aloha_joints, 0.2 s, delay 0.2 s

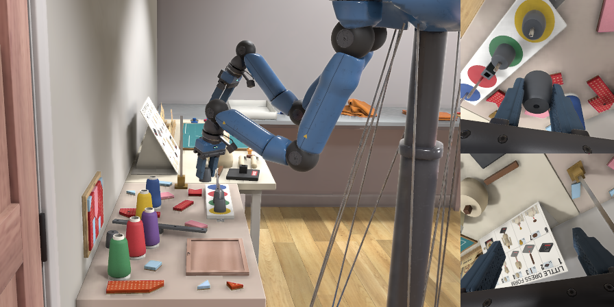R joints 10 32 106 3 -110 -4, 642 -300 324, 48 -4 -88, 7 100 0, 94. L joints -14 15 100 4 -101 -16, 546 80 136, 21 -13 -97, 53 85 0, 37. Torso joints 732. Base. Camera -121 1815 646, 31 -92 -23, -95 -32 2
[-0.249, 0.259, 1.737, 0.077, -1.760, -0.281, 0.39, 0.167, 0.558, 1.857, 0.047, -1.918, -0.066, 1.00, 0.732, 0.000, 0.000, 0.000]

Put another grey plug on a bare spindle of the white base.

[-0.442, 0.366, 1.580, 0.046, -1.695, -0.148, 0.00, 0.167, 0.558, 1.857, 0.047, -1.918, -0.066, 1.00, 0.732, 0.000, 0.000, 0.000]
